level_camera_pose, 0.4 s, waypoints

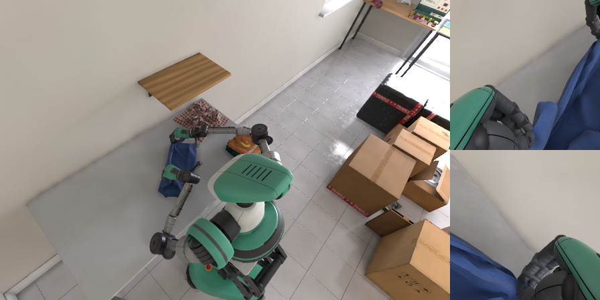R -188 1182 899, -45 89 3, -89 -45 6, 0, tips 14 44 122, 17 57 125, 4 54 125, -13 49 122, -28 52 110. L -174 1148 644, -26 96 15, 82 30 -50, 0, tips 16 -47 122, 19 -59 126, 3 -53 124, -13 -50 122, -28 -52 110. Base. Camera 1225, 9 80 59, 99 -11 0
R453795475455589503411455506000t500500500i500500500m500500500r500500500l500500500 L457787411474596515582530450000t500500500i500500500m500500500r500500500l500500500 B500500500

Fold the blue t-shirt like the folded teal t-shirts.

R456798474449586503414449506000t505526487i502481492m501491496 L464794410472594517580533450000t503474486i501523491m501507496
